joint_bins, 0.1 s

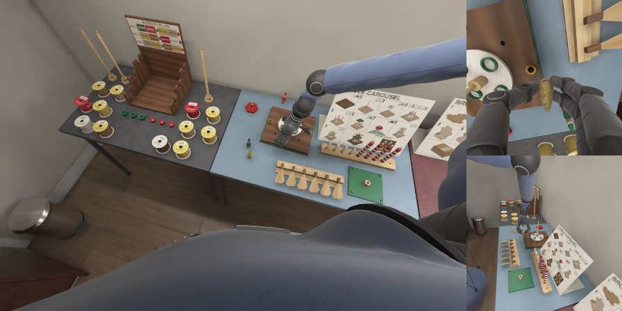R joints 85 53 -122 108 -48 -12 1, 644 -329 92, 6 13 -99, -75 66 4, 17, tips 0 -20 176, 15 19 178, -15 20 178. Torso joints 893. Base. Camera 121 -17 931, 48 -6 -88, -12 -99 0

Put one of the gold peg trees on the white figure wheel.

129 131 130 122 126 132 129 4 128 128 128 128 128 128 128 128 128 128 128 128 128
